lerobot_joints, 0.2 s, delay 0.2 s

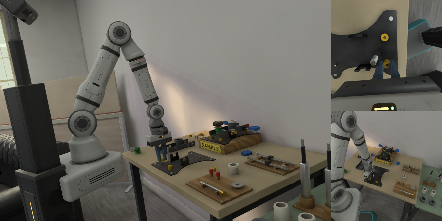R joints 34 26 143 -1 11 -100, 325 -179 39, 0 0 -100, -92 39 0, 17. Torso joints 544. Base. Camera -552 -961 417, 77 63 -13, 61 -78 -14
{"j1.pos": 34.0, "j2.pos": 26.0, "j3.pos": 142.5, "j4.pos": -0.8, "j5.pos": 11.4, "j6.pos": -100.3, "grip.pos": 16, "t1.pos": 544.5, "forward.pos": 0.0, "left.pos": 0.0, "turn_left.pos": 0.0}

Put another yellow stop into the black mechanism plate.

{"j1.pos": 33.6, "j2.pos": 29.0, "j3.pos": 142.4, "j4.pos": -1.1, "j5.pos": 8.7, "j6.pos": -99.6, "grip.pos": 0, "t1.pos": 544.4, "forward.pos": 0.0, "left.pos": 0.0, "turn_left.pos": 0.0}
